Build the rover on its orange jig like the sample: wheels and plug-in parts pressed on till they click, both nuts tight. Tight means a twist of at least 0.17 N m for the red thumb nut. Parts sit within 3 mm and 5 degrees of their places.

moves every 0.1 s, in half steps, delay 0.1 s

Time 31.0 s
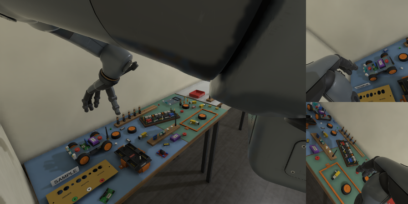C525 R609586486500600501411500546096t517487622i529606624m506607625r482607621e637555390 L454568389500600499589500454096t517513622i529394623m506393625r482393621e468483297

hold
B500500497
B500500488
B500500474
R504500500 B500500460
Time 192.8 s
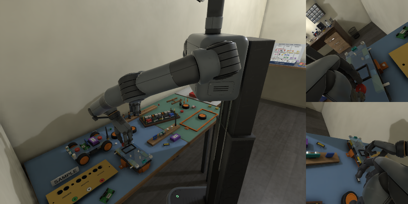C525 R473625483500600500489500401031t517514609i527579610m506544575r487540567e553578542 L458637426500600500425500566016t516470624i525436625m506438624r487460567e483546385

L499506502500614500500t500497499i500504499
L500504500498574499500i500505499
hold
L499506502500508500500t501497499i500505499
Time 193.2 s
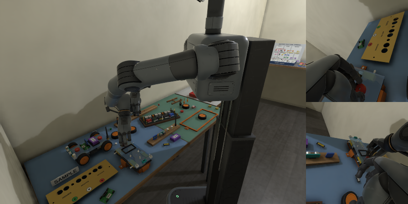C525 R473625483500600500489500401031t517514609i527579610m506544575r487540567e553578542 L459637426500600500488500599016t516469624i525436625m506438625r487460567e482537388

hold
Li500505499
L499502502500494500500i499506499
L499488502500454500500t502496500
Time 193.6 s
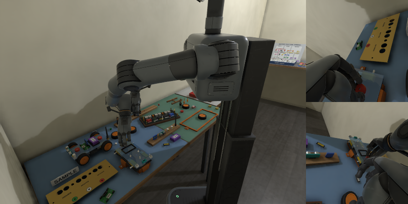C525 R473625483500600500489500401031t517514609i527579610m506544575r487540567e553578542 L458637426500600500490500600016t516470623i525437625m506438624r487460567e481537388

L497476501501410498500
L497480498501388498500t501499500
L499492497500384500500t500502500i500497500
L502498497500384500500i500496501
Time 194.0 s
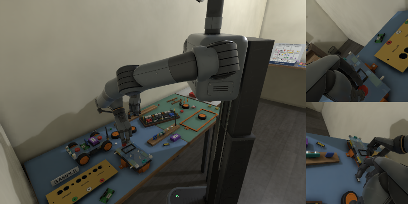C525 R472626483500600500489500401031t517514609i527579610m506544575r487540567e553578542 L458634426500600500439500579010t517466623i524442624m506438624r487460567e482542385

R501500498 L501500498500384500500e508524446
L499500497500384500500
L499500497500382500500
L501500498502382501500
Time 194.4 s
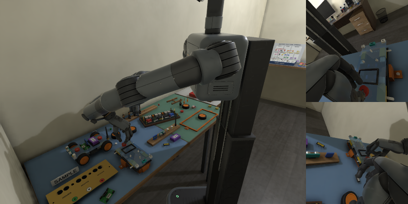C525 R472625483500600500489500401031t517514609i527579610m506544575r487540567e553578542 L458633426500600499400500504014t517468623i525438625m506438624r487460567e484547374

L503498499502384501500
L503498499502384501500
L503500499502382501500
L503514502503382502500
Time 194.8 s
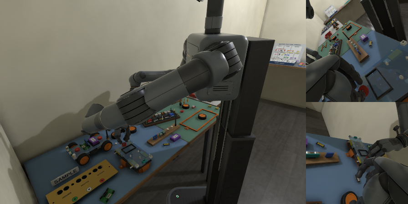C525 R472626483500600500489500401031t517514609i527579610m506544575r487540567e553578542 L458634425501600498433499426014t517468623i525438625m506438624r487460567e490549352

L505526503503400502500
L503522502502480501500
L502508501502568501500
R498502503 L501508503500612500500i500499500
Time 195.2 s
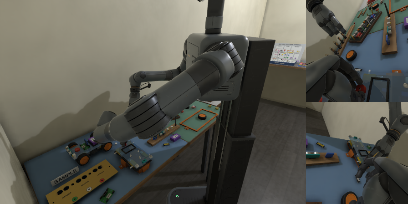C525 R473625483500600500489500401031t517514609i527579610m506544575r487540567e553578542 L459637425501600499486499401014t517468623i525439625m506438624r487460567e496549340

L499508502499622502500
R497500501 L500506500499622502500t499500500
L500506500499622502500
L499506502499624502500
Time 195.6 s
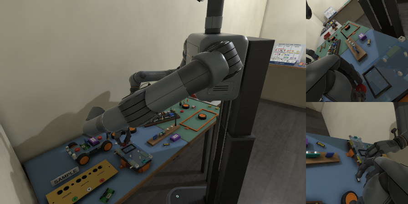C525 R472626483500600500489500401031t517514609i527579610m506544575r487540567e553578542 L458637426500600500417500444015t518469623i525437625m506438624r487460567e488552359

L499506502499624502500t498499500i500502499
L499506502497622501500
L499506502497622501500
L500506500497624501500i500503500
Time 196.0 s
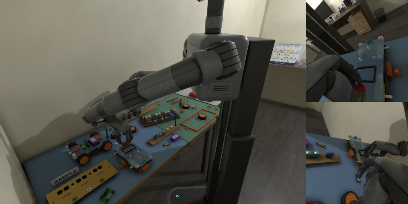C525 R472625483500600500489500401031t517514609i527579610m506544575r487540567e553578542 L458637426500600500404500527016t517469623i525437624m506438624r487460567e484549380

L502506501500624500500
L502506501500622500500e490450524
L502502501498606499500t499498500
L500490500498526499500i500504499
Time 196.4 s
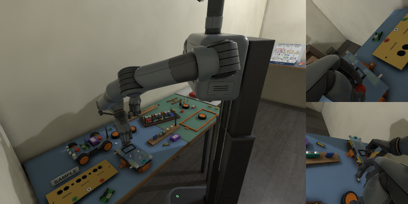C525 R472625483500600500489500401031t517514609i527579610m506544575r487540567e553578542 L458637426500600501460499592016t517469624i525437625m506438624r487460567e482540388

R500500500 L500476500498438499500
L498480499500394500500i500502500
L499492497500384500500t501500500i500499500
L499498497500382500500t501501500i500498500
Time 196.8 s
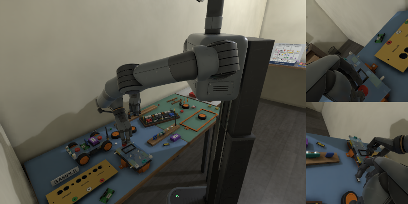C525 R472625483500600500489500401031t517514609i527579610m506544575r487540567e553578542 L458634426500600500439500579012t516468624i525440624m506438624r487460567e482541386

L499500497500382500500i500498500
L499500497500384500500
L501500498500384500500
L501498498502382501500
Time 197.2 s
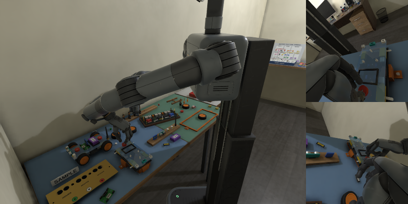C525 R472625483500600500489500401031t517514609i527579610m506544575r487540567e553578542 L458634426500600499400500504014t517468624i525438624m506438624r487460567e484548374

L501498498502382501500
L503498499502384501500e538496389
L504502500502384501500
L503514502503382502500
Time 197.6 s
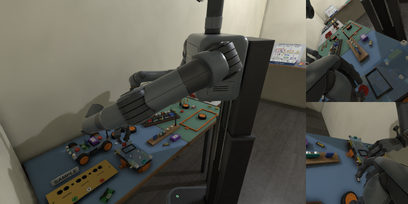C525 R472625483500600500489500401031t517514609i527579610m506544575r487540567e553578542 L458634425500600498433499426014t517468624i525438624m506438624r487460567e490549352

L503526502503398502500
L503520502502480501500
L503510502502568501500
L501510503500612500500i500499501
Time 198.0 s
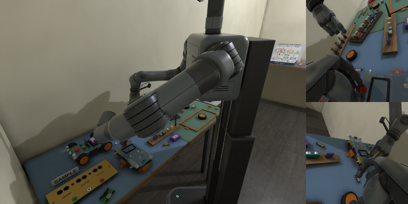C525 R473625483500600500489500401031t517514609i527579610m506544575r487540567e553578542 L458637425501600499486499401014t517468624i525439624m506438624r487460567e496549340

L499508502499622502500
L501508498499624502500
L502508497499624502500
L501508498499624502500
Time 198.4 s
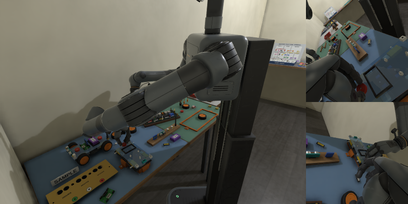C525 R472626483500600500489500401031t517514609i527579610m506544575r487540567e553578542 L458637426501600500417501444015t517469624i525437625m506438624r487460567e488552359

L499508497498622503500t500499500
L498506499496622502500i500502500
L498506499497624501500
L498506499499624502500
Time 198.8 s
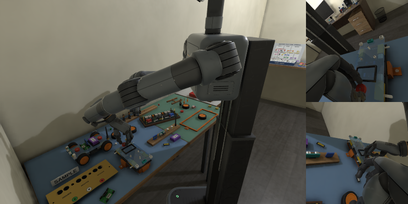C525 R473625483500600500489500401031t517514609i527579610m506544575r487540567e553578542 L459637426500600501404500527016t517470624i525436625m506438624r487460567e484549380

L498506499499622502500t499498499i500503499
L498506499499622502500
L500504500497616501500i500504498
L500504500497574501500t500497500i500505499e495460511
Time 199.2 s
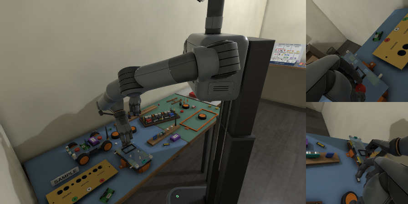C525 R473625483500600500489500401031t517514609i527579610m506544575r487540567e553578542 L459637426500600501460499591017t516470623i525436625m506438624r487460567e482541388

L500504500498530499500
hold
Lt500496499
Lt501496499i500505498
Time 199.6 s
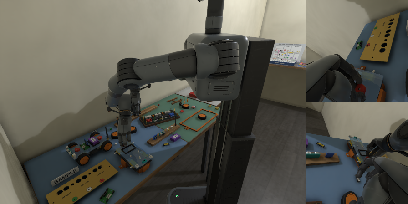C525 R472625483500600500489500401031t517514609i527579610m506544575r487540567e553578542 L459637426500600500490500600017t516470624i525436625m506438624r487460567e482536389

L499496502500478500500t501495499
L497480501500430500500i500506498
L498476499500396500500m500501500
L498486496500386500500t500501500i500500501
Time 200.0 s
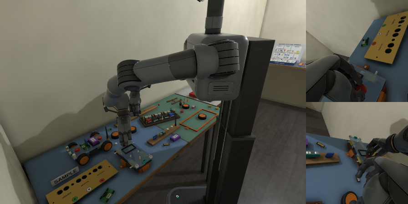C525 R472625483500600500489500401031t517514609i527579610m506544575r487540567e553578542 L459636426500600500467500594011t517467623i525440624m506438625r487460567e482538388

L499496497500384500500i500497501
L499498497500382500500t500503501i500497501
L501500498500382500500i500498500
L502500497500384500500t500501500
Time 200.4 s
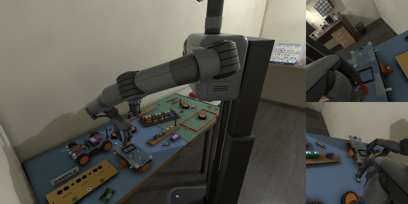C525 R472625483500600500489500401031t517514609i527579610m506544575r487540567e553578542 L458634426500600499407500536012t517468623i525439624m506438625r487460567e483545381

L501500498502384501500i500499500
L501498498502382501500
L501498498502382501500
L503498499502384501500
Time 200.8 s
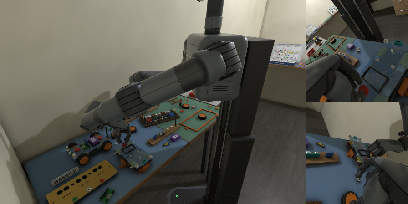C525 R472626483500600500489500401031t517514609i527579610m506544575r487540567e553578542 L458634426500600499413500451014t517469623i525438624m506438625r487460567e487549361

L503506502502384501500e543490404
L503522502503382502500
L503526502503434502500
L503514502502530501500
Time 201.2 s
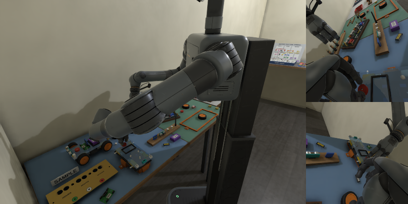C525 R472625483500600500489500401031t517514609i527579610m506544575r487540567e553578542 L458636425501600499482499402014t517469623i525438624m506438625r487460567e495548341

L501510503499596502500
L501510503499620502500
L500506500499622502500
L501506498499622502500i500500501
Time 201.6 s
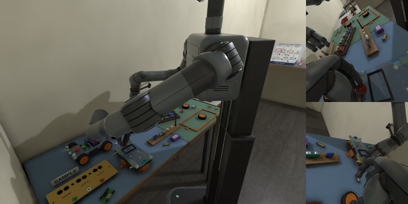C525 R472625483500600500489500401031t517514609i527579610m506544575r487540567e553578542 L458637426501600500440500420015t517469624i525438624m506438625r487460567e491551351

L501508498499624502500t499499500
L500508500499624502500
L500506500499624502500
L498506499497622501500t499498500i500503499
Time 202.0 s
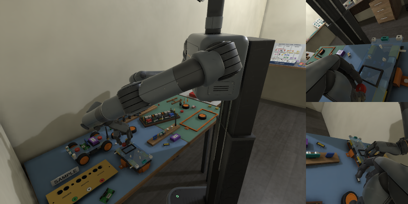C525 R473625483500600500489500401031t517514609i527579610m506544575r487540567e553578542 L458637426501600501400501495016t517470624i525436625m506438625r487460567e485550374

L498506496496622502500
L497506498498624503500t500497500i500503499
L498506499499624502500i500504499
L500506500500624500500t501497499
